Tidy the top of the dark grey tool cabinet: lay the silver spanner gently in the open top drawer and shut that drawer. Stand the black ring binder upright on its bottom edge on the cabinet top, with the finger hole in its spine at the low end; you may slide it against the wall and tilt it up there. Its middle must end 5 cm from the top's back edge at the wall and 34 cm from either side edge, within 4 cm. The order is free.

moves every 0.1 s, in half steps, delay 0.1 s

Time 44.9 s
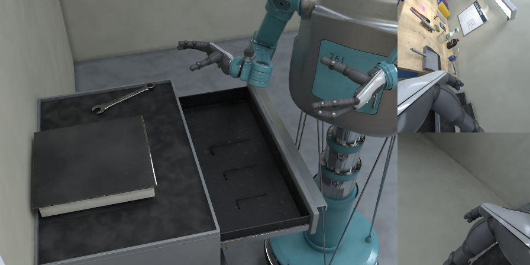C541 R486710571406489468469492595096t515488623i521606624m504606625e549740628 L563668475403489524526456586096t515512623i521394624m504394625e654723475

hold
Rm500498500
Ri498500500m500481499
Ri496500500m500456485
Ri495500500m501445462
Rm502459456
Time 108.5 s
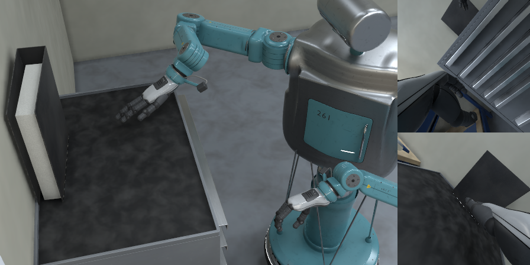C541 R461741534484599494409483462029t555604574i527644597m504653602e487715618 L557797481465592480586540531047t515484624i521422626m504422625e663787493

done
